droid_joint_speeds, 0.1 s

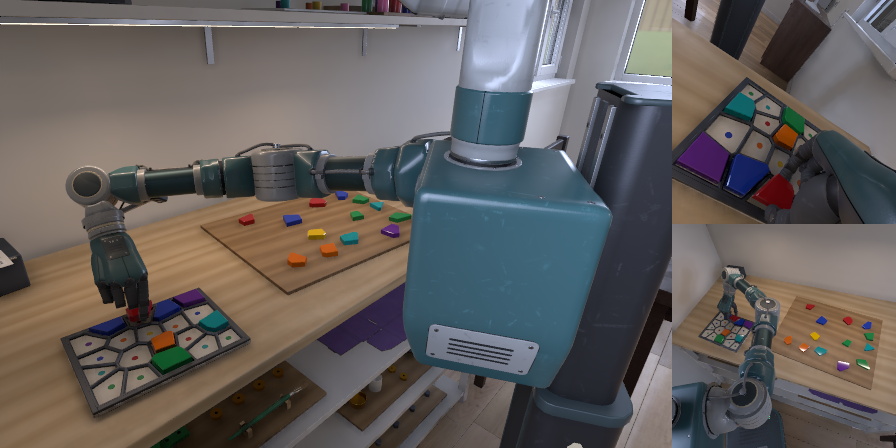R joints 79 16 -80 48 112 -102 -108, 582 -40 34, 0 -1 -100, -79 61 0, 18, tips 15 24 124, 15 68 125, 6 45 63, -10 42 56, -22 42 51. Torso joints 601. Base. Camera 87 480 503, 23 -88 -42, -96 -27 2

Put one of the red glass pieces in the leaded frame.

[-0.02, 0.02, 0.00, 0.03, -0.01, 0.02, 0.01, 0.97, -0.010, -0.050, 0.010, -0.010, 0.050, 0.010, 0.000, 0.000, 0.000, 0.000, 0.000, 0.010, 0.000, 0.000, 0.000, 0.000, 0.000, 0.000, 0.00]
